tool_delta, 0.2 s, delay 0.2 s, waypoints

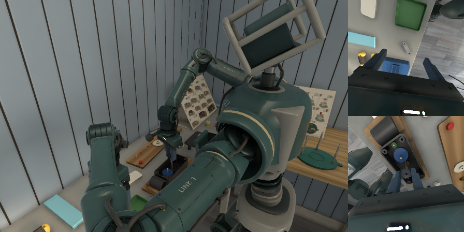R -8 527 712, 7 99 11, -65 -4 76, 27. L -173 466 426, 1 100 0, 85 0 -53, 99. Base. Camera 1494, 0 43 90, 100 -1 0

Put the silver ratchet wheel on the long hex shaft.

R500500510500499500473 L500500499500499501500 B500500500
